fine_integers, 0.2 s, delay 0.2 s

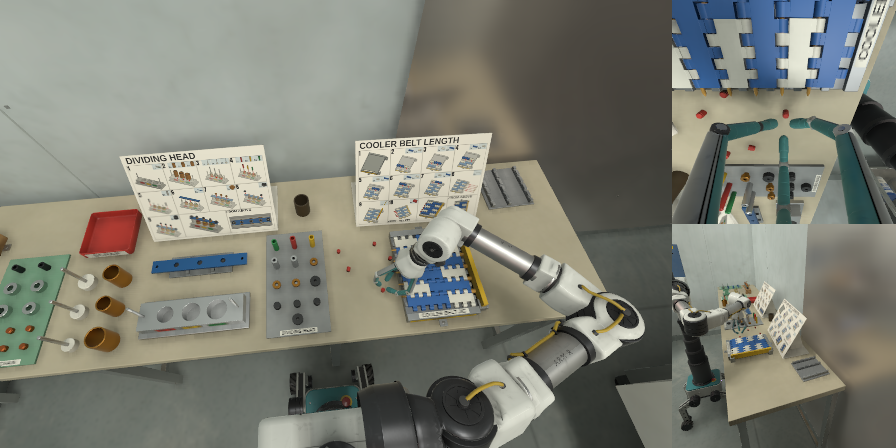R 378 -193 57, 1 30 -96, -87 48 14, 21, tips 0 -17 199, 14 8 200, -15 8 200. Base. Head -6 60. Camera 67 -17 994, 49 -5 -87, -10 -99 -1
37801,-19254,5680,-14814,25647,3820,2133,0,-1747,19937,1435,832,19969,-1506,816,19977,0,0,0,-1003,10505

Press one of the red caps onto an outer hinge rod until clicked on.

37389,-19565,5152,-14983,25692,3767,2156,0,-1773,19944,1476,908,19918,-1483,878,19905,-5,-4,1,-1001,10504
